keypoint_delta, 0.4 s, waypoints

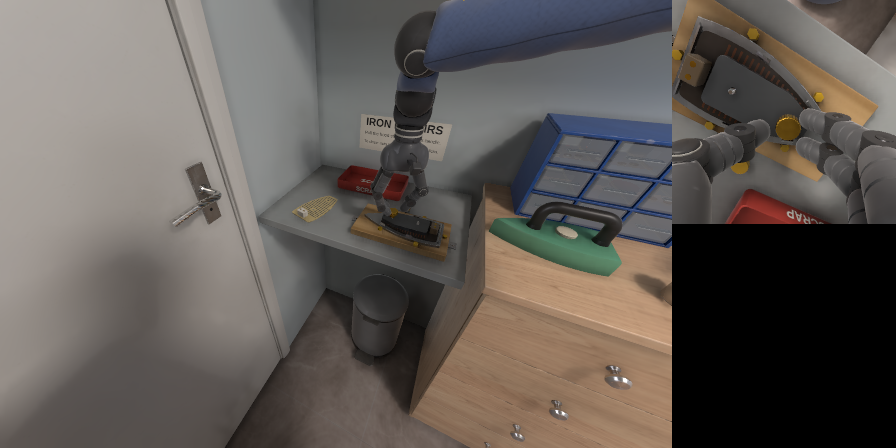R 159 362 541, 0 100 0, -100 0 -2, 26, tips 0 -25 176, 15 24 178, -15 23 177. Base. Camera 1301, 0 62 79, 100 0 0

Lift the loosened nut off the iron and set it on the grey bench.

R500503498487500466511500531t500501500i500500500m500500500 B500500500
